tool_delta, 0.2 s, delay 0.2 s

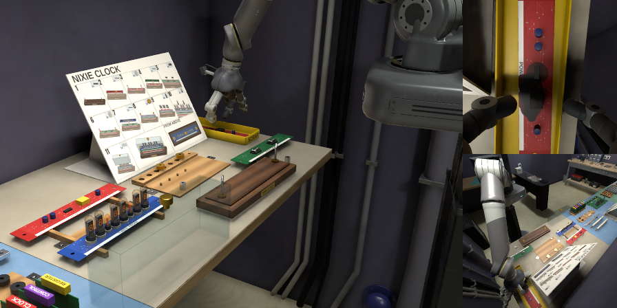R -26 489 1577, -19 98 9, 48 1 88, 57, tips 0 -41 164, 30 123 159, 0 40 167, -30 122 159. Base. Camera 541, 1 36 93, 100 -3 0

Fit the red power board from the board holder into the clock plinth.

R473499467500500500499t500500500i500502498m500499499r500502498 B500500500
